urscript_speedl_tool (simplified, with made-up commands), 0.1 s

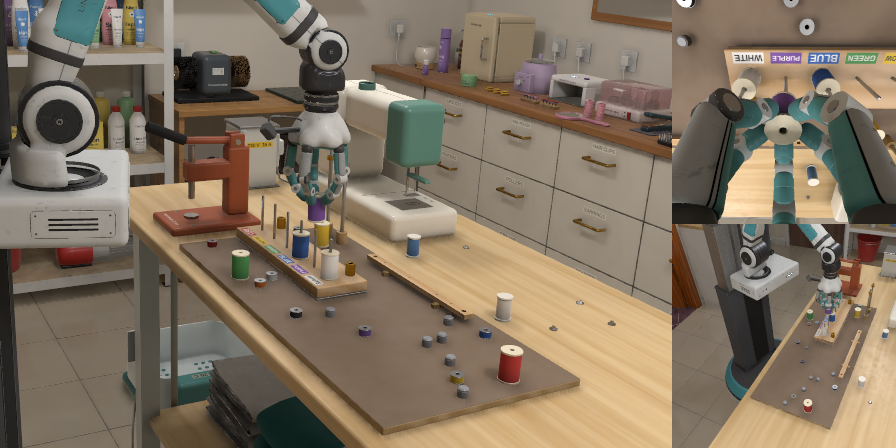R -10 436 1526, 0 100 -1, 42 0 91, 25, tips 0 -21 146, 19 -6 146, 12 17 147, -12 16 147, -20 -7 146. Camera 1410, 2 31 95, 100 -5 0

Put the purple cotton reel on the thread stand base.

speedl(in_tool([-0.003, 0.008, 0.017, 0.00, 0.00, 0.00]), a=5)
rq_move(238)
set_thumb([0.000, 0.000, 0.000])
set_index([0.000, 0.000, 0.000])
set_middle([0.000, 0.000, 0.000])
set_ring([0.000, 0.000, 0.000])
set_little([0.000, 0.000, 0.000])
